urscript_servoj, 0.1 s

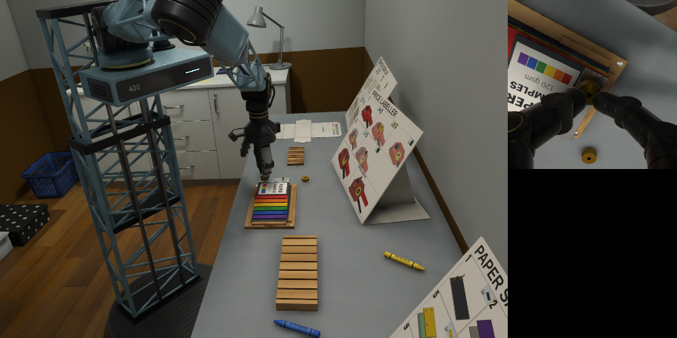R joints 16 77 52 138 -111 55 -29, 364 230 80, -1 0 -100, -89 45 1, 5, tips 0 -18 176, 30 125 157, 0 10 177, -30 124 157. Torso joints 757. Camera 1268 -627 704, -67 60 -44, 70 71 -9
servoj([0.2714, 1.3516, 0.9091, 2.4055, -1.9352, 0.9654, -0.5046])
rq_move(247)
set_thumb([0.000, -0.018, 0.176])
set_index([0.030, 0.125, 0.157])
set_middle([0.000, 0.010, 0.177])
set_ring([-0.030, 0.124, 0.157])
set_torso([0.757])

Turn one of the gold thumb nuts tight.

servoj([0.3151, 1.4233, 0.9383, 2.4002, -1.9631, 1.0359, -0.1395])
rq_move(217)
set_thumb([0.000, -0.018, 0.175])
set_index([0.030, 0.124, 0.157])
set_middle([0.000, 0.028, 0.183])
set_torso([0.756])
